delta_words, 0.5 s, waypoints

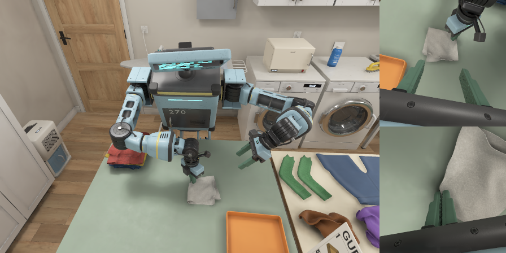R 6 855 654, 4 100 -5, 66 -6 -75, 2. L 198 648 595, -63 77 4, 7 1 100, 61. Base. Camera 869, -1 62 78, 100 1 0

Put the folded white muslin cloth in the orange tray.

R right 5 up 15 near 4 tipaway 0 open 1 L near 1 B500500500
